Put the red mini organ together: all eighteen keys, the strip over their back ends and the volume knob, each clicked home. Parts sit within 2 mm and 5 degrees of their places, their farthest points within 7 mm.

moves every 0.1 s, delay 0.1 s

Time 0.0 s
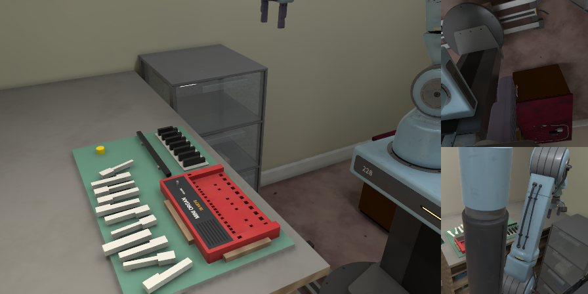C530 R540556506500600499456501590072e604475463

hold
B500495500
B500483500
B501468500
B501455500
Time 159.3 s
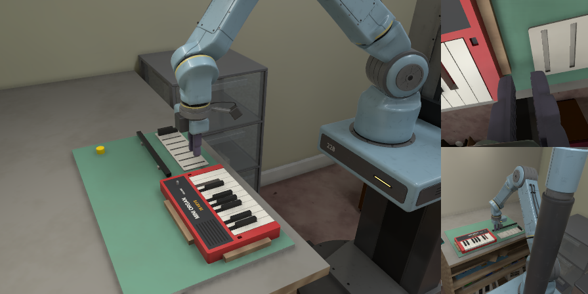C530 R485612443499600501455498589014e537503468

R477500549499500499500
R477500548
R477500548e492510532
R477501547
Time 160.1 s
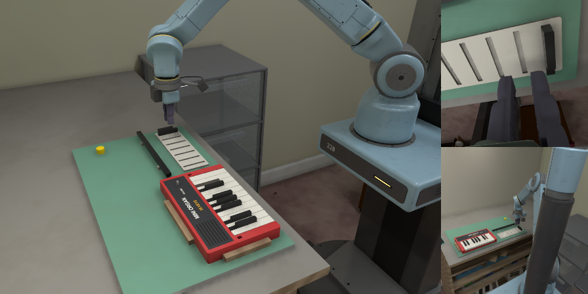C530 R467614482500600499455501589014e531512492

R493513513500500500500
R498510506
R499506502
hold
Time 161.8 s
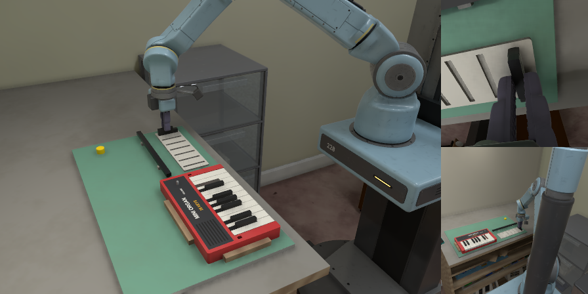C530 R464621486500600499455501589008e527518494

hold
hold
R500497500
R500492500
R501486498500502500500
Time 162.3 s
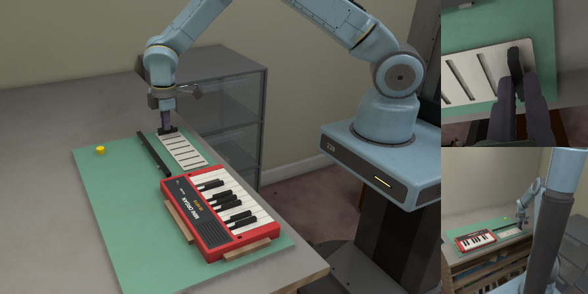C530 R464620486500600499455501589008e528517494

R503483495500507500500
R507482486500519500500
R511483477500532500500
R514486469500541500500
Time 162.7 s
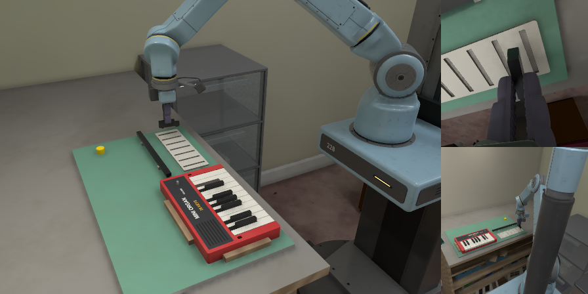C530 R467612480500600499481501598008e531510488

R516491466499547500500
R517495465499549499500
R517498465500549499500
R516500465500548500500
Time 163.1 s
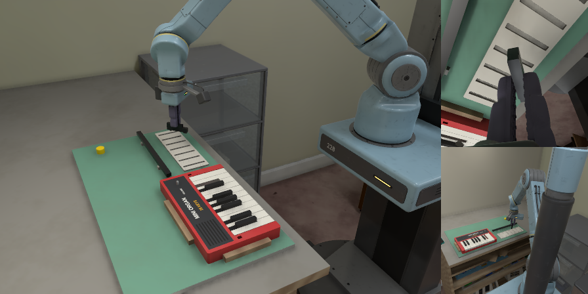C530 R474610465500600499551501586008e536504472

R516501464500550500500e510493466
R517500464500551499500e512494465
R518500463499552499500
R519500462499553500500
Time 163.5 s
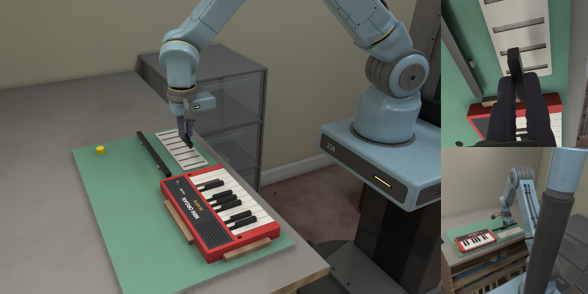C530 R482610449500600499596500527008e541502456

R518500463500553500500
R518500462500553500500
R518500461500553500500
R518500463500551500500
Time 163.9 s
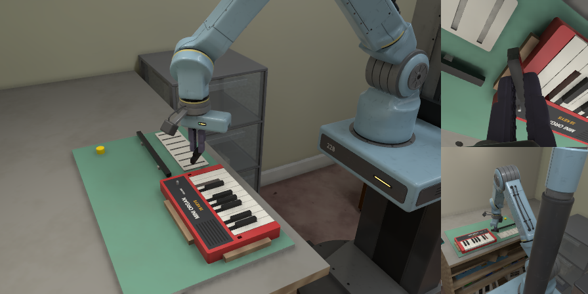C530 R489610433500600500587500451008e549502438

R516504468499546500500
R512510476499535500500
R507513484500523500500
R504512492500512500500
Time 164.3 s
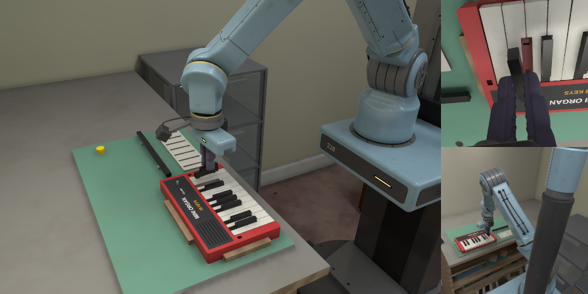C530 R495613422500600500549500413008e554505425

R502509497
R500504500500501500500
hold
hold
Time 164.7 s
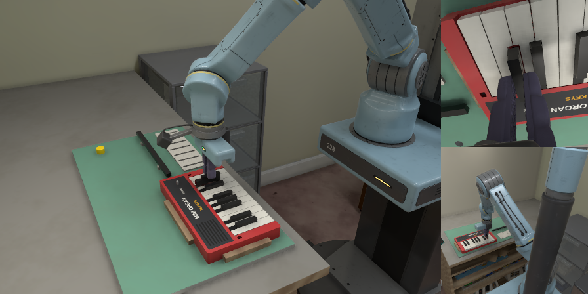C530 R495616421500600500545500411008e554507424

hold
R500501500
R500503500500500499500
R500505500
R500506500
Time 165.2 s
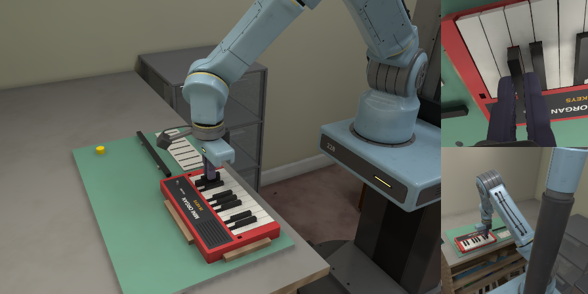C530 R495617421501600500545499411008e553508424

R500505500
R500504500
hold
hold
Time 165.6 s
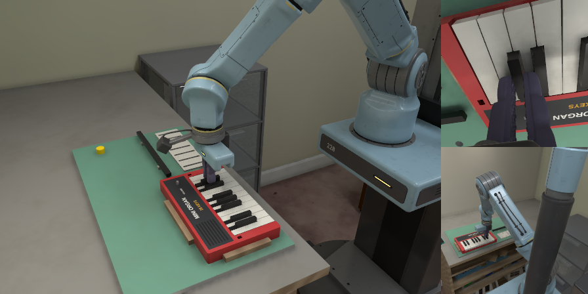C530 R495618421501600500545499411008e552508423

hold
R500500500500500500510
R500500500500500500506
hold
hold
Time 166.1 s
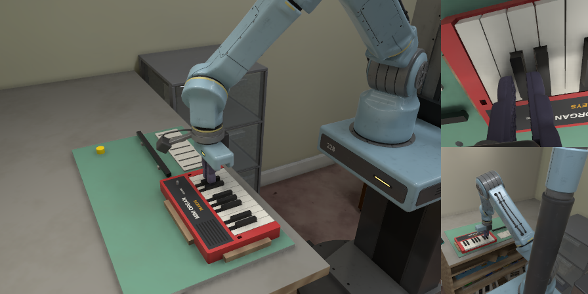C530 R495618422501600500545500411012e552508423

R501498497
R501495498
R501492497
R502493497
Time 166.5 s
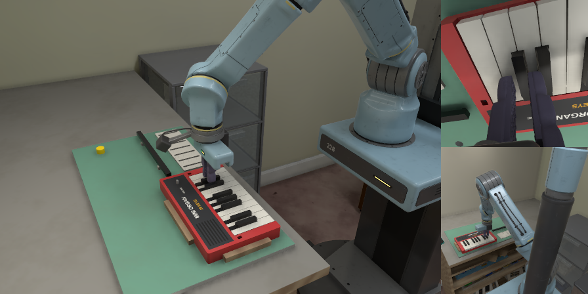C530 R495617422501600500545500411012e552508423

R503495495498500500500
R504499494497500499500
R504503494497500498500
R502507497e495502503
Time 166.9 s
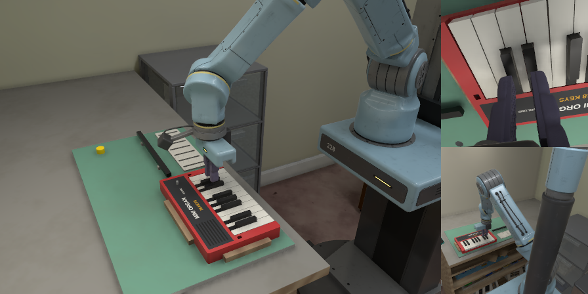C530 R496616419502600497545496411014e553507424

R500509500e494504502
R500510500e495505499
R499508500e496504499
hold
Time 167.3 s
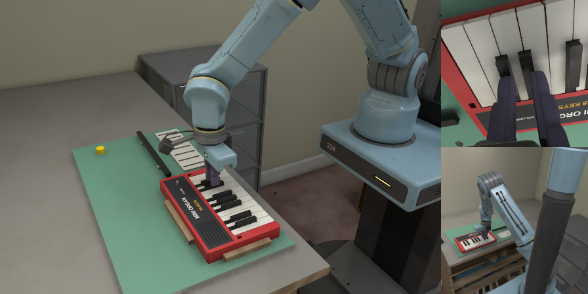C530 R497618419502600496545496411014e552508425

hold
R499500500500500500504
R499493501
R495487504500495500500
R490485508500487500500
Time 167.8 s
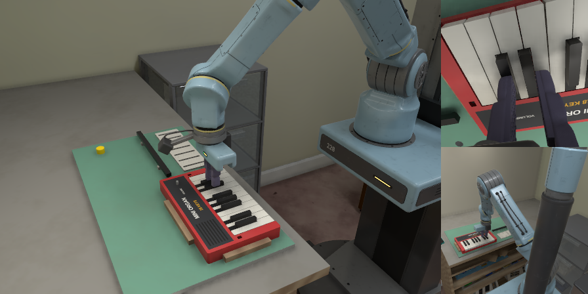C530 R496616419502600497546496411018e553506426

R481489515500475501500
R474494521500466502500
R468498526500459501500
R466500528501455501500
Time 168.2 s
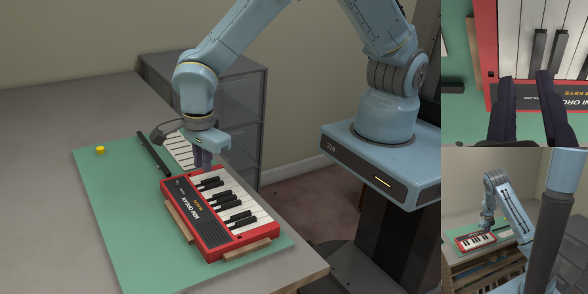C530 R487612427502600497578497437018e545506435

R465500530501454501500
R466501528500455501500
R466504527500456501500
R470507525500460501500
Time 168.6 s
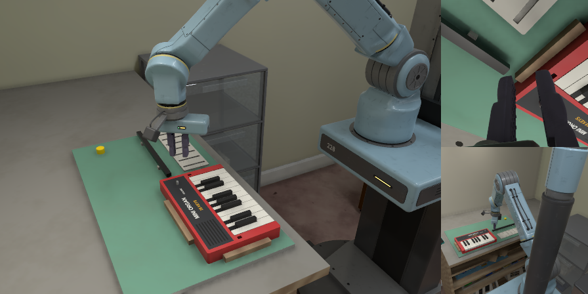C530 R472613439501600498600499500018e534511449

R476511520500467501500
R482514515500476501500
R490513508501486500500
R496510503501494500500e494507506
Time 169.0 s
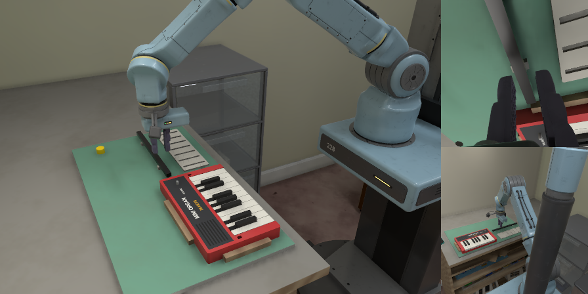C530 R463618447501600499590500543018e527518456

R499506501e497503504
hold
R500500499
hold
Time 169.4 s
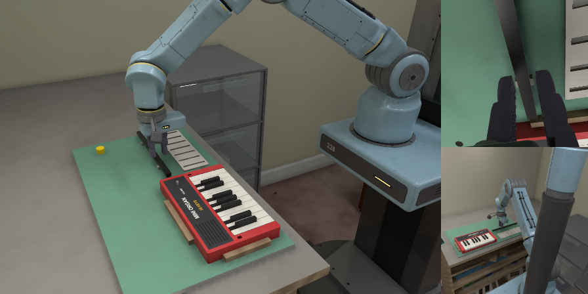C530 R462620448501600499589500545018e526519457

R500500500
R500503499
R500506499
R500509499
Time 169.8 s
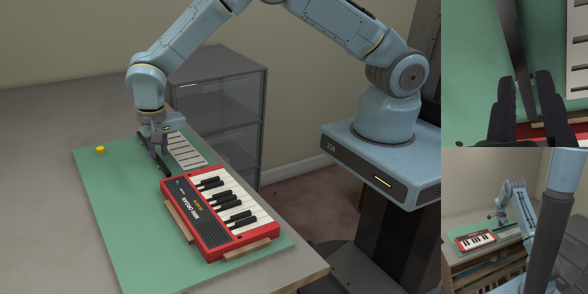C530 R462621447501600499589500545018e526519457

R501509500
R501507500
hold
R501501500
